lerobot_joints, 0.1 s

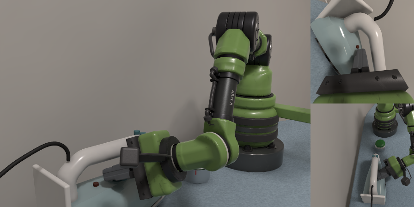R joints -21 74 75 124 -83 96, 418 -17 978, 36 -85 -37, -10 -43 90, 0. Camera 722 374 1221, -69 -68 -25, -70 72 0
{"j1.pos": -20.9, "j2.pos": 73.6, "j3.pos": 75.5, "j4.pos": 124.1, "j5.pos": -83.4, "j6.pos": 96.1, "grip.pos": 0}

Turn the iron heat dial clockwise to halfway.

{"j1.pos": -20.4, "j2.pos": 73.6, "j3.pos": 75.5, "j4.pos": 123.4, "j5.pos": -82.8, "j6.pos": 95.9, "grip.pos": 0}
